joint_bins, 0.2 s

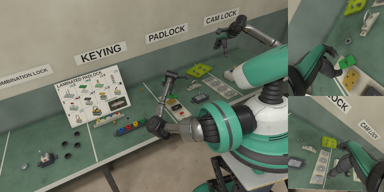R joints 103 33 -60 94 -116 102 -129, 561 -109 1164, 0 0 -100, 100 0 0, 96, tips 15 -12 123, 21 106 124, 4 106 125, -13 107 122, -28 104 102. L joints 56 40 -38 98 40 -80 19, 608 213 920, 3 11 -99, -97 23 0, 52, tips 15 -13 124, 24 -80 125, 6 -81 126, -10 -40 66, -21 -39 60. Torso joints 227. Camera -357 510 1701, 78 -9 -62, -22 -97 -13

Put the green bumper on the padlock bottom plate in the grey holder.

128 128 128 128 128 128 128 255 128 128 128 128 128 128 128 128 128 128 128 128 128 128 128 128 128 127 126 130 131 122 140 128 128 128 128 128 128 128 128 128 128 128 128 128 128 128 128
